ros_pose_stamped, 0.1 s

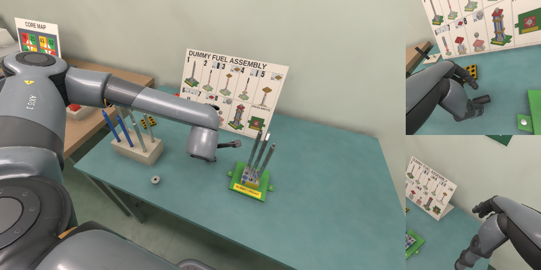R 502 -258 430, -5 26 -97, 99 17 0, 96, tips 17 -13 122, 29 106 123, 6 107 125, -18 107 121. L 484 148 45, 8 -16 -98, -83 -56 2, 19, tips 17 -22 124, 26 -71 125, 6 -44 75, -13 -40 66. Base. Head 22 47. Camera 123 30 562, 63 26 -74, 38 -93 0
right_pose: {position: {x: 0.5024, y: -0.2576, z: 0.4303}, orientation: {x: -0.640, y: -0.757, z: -0.084, w: 0.101}}
right_gripper: {position: 0.0960}
right_thumb: {thumb_x: 0.0169, thumb_y: -0.0127, thumb_z: 0.1219}
right_index: {index_x: 0.0291, index_y: 0.1060, index_z: 0.1235}
right_middle: {middle_x: 0.0056, middle_y: 0.1070, middle_z: 0.1246}
right_ring: {ring_x: -0.0180, ring_y: 0.1068, ring_z: 0.1211}
left_pose: {position: {x: 0.4838, y: 0.1479, z: 0.0455}, orientation: {x: 0.879, y: -0.468, z: 0.071, w: 0.051}}
left_gripper: {position: 0.0192}
left_thumb: {thumb_x: 0.0166, thumb_y: -0.0217, thumb_z: 0.1237}
left_index: {index_x: 0.0257, index_y: -0.0711, index_z: 0.1250}
left_middle: {middle_x: 0.0056, middle_y: -0.0438, middle_z: 0.0746}
left_ring: {ring_x: -0.0131, ring_y: -0.0405, ring_z: 0.0664}
base: {forward: 0.0000, left: 0.0000, turn_left: 0.000}
head: {pan: 0.387, tilt: 0.828}

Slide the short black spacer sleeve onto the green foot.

right_pose: {position: {x: 0.5026, y: -0.2575, z: 0.4301}, orientation: {x: -0.640, y: -0.757, z: -0.084, w: 0.101}}
right_thumb: {thumb_x: 0.0168, thumb_y: -0.0127, thumb_z: 0.1219}
left_pose: {position: {x: 0.4852, y: 0.1473, z: 0.0353}, orientation: {x: 0.879, y: -0.468, z: 0.071, w: 0.051}}
left_thumb: {thumb_x: 0.0167, thumb_y: -0.0216, thumb_z: 0.1237}
left_index: {index_x: 0.0254, index_y: -0.0712, index_z: 0.1250}
left_middle: {middle_x: 0.0056, middle_y: -0.0438, middle_z: 0.0747}
left_ring: {ring_x: -0.0132, ring_y: -0.0405, ring_z: 0.0665}
head: {pan: 0.385, tilt: 0.828}
